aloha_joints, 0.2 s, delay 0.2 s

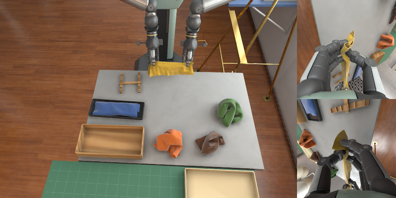R joints 120 18 -114 118 -65 -13 6, 555 -39 900, 52 6 -85, -85 -1 -52, 0, tips 0 -7 145, 23 -5 143, 0 9 150, -23 -1 145. L joints 115 41 -110 124 -68 -18 -10, 560 159 898, 53 -6 -85, 85 0 53, 0, tips 0 5 142, 23 -5 144, 0 -12 147, -23 -7 145. Torso joints 607. Base. Camera 1435 9 1870, -54 -6 -84, -5 100 -4
[1.999, 0.721, -1.926, 2.172, -1.191, -0.317, -0.177, 0.00, 0.000, 0.005, 0.142, 0.023, -0.005, 0.144, 0.000, -0.012, 0.147, -0.023, -0.007, 0.145, 2.088, 0.322, -1.994, 2.055, -1.130, -0.235, 0.106, 0.00, 0.000, -0.007, 0.145, 0.023, -0.005, 0.143, 0.000, 0.009, 0.150, -0.023, -0.001, 0.145, 0.607, 0.000, 0.000, 0.000]

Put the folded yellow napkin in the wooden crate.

[2.026, 0.619, -1.868, 2.068, -1.222, -0.199, -0.163, 0.00, 0.000, -0.003, 0.138, 0.023, -0.004, 0.144, 0.000, -0.001, 0.143, -0.023, -0.003, 0.143, 2.146, 0.449, -1.995, 2.040, -1.111, -0.121, -0.026, 0.00, 0.000, 0.010, 0.136, 0.023, -0.006, 0.143, 0.000, -0.008, 0.143, -0.023, -0.006, 0.143, 0.608, 0.000, 0.000, 0.000]
